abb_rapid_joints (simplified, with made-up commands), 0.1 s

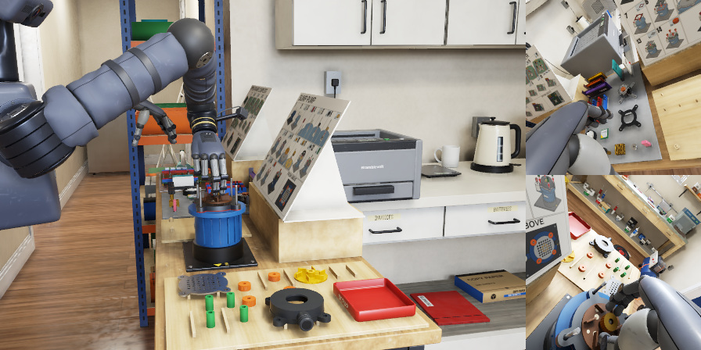R joints 121 1 -126 86 123 -102 172, 476 -80 171, -1 -4 -100, -29 -96 4, 30, tips 15 24 124, 24 69 125, 7 69 125, -10 40 66, -21 39 59. L joints 66 71 -41 126 70 -91 47, 472 305 240, 0 0 -100, -100 0 0, 96, tips 15 12 123, 21 -106 124, 4 -106 125, -13 -107 122, -28 -104 102. Torso joints 635. Base. Camera -62 -1149 446, 52 83 -20, 85 -53 -1
T_ROB_R: MoveAbsJ [120.7,1.0,-126.4,85.6,122.7,-101.6,172.5], v10, fine, tool0;
T_ROB_R: g_MoveTo 30.3;
T_ROB_R: Set_thumb [15.2,24.1,124.5];
T_ROB_R: Set_index [23.9,69.4,125.2];
T_ROB_R: Set_middle [6.7,69.4,125.1];
T_ROB_R: Set_ring [-9.9,40.2,65.9];
T_ROB_R: Set_little [-21.5,39.2,59.5];
T_ROB_L: MoveAbsJ [65.9,71.1,-41.4,125.9,70.2,-90.9,46.7], v10, fine, tool0;
T_ROB_L: g_MoveTo 96.0;
T_ROB_L: Set_thumb [15.1,12.0,123.1];
T_ROB_L: Set_index [21.1,-105.7,124.2];
T_ROB_L: Set_middle [4.0,-106.2,125.3];
T_ROB_L: Set_ring [-12.5,-106.9,121.5];
T_ROB_L: Set_little [-28.1,-104.4,102.2];
Set_torso [635.5];
Set_base [0.0,0.0,0.0];

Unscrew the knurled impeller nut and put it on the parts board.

T_ROB_R: MoveAbsJ [120.8,1.1,-126.3,85.8,122.7,-101.6,172.5], v10, fine, tool0;
T_ROB_R: g_MoveTo 23.6;
T_ROB_R: Set_thumb [15.2,29.1,124.5];
T_ROB_R: Set_index [23.9,65.4,125.2];
T_ROB_R: Set_middle [6.7,64.4,125.1];
T_ROB_R: Set_ring [-10.0,39.6,66.3];
T_ROB_R: Set_little [-21.4,39.5,59.5];
Set_base [0.0,0.2,0.0];
